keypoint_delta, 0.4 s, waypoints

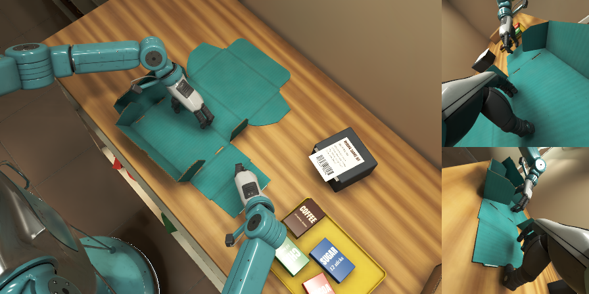R 52 1066 387, 9 94 31, -30 -27 91, 37, tips 13 11 112, 15 81 112, 6 44 74. L -98 1061 593, 1 100 -1, -84 1 54, 73, tips 17 0 124, 21 -88 125, 5 -88 124. Base. Camera 1858, -1 90 43, 100 2 0

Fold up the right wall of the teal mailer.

R504495480482491553485472536t508504499i500500500m500500500 L494523503505500494497499498t498495501i500500500m499500501 B500500500
